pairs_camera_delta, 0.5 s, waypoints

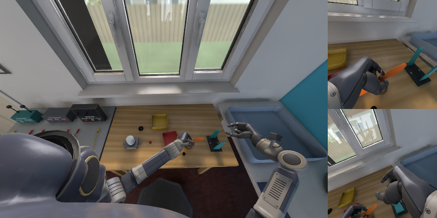R 346 108 576, -71 4 71, 51 -67 54, 17, tips 15 24 125, 15 69 125, 6 43 74, -10 40 66, -21 39 60. L 183 222 742, 65 49 59, -1 77 -64, 8, tips 17 -30 123, 16 -62 124, 7 -45 64, -10 -42 58, -22 -41 52. Base. Camera 787, 0 -63 -78

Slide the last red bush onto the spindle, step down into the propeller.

R: position x=+0 y=+0 z=-1 rotation rx=-0.2 ry=+0.0 rz=-0.2 grip=+1 thumb thumb_x=+0 thumb_y=-1 thumb_z=+0 index index_x=+0 index_y=+0 index_z=+0 middle middle_x=+0 middle_y=+0 middle_z=+0 ring ring_x=+0 ring_y=+0 ring_z=+0 little little_x=+0 little_y=+0 little_z=+0 | L: position x=-6 y=+1 z=+2 rotation rx=-0.8 ry=-0.4 rz=-0.1 grip=+10 thumb thumb_x=-2 thumb_y=+6 thumb_z=+1 index index_x=-1 index_y=-7 index_z=+0 middle middle_x=-1 middle_y=+0 middle_z=+8 ring ring_x=+0 ring_y=+2 ring_z=+8 little little_x=+1 little_y=+2 little_z=+6 | base forward=+0 left=+0 turn_left=+0.0
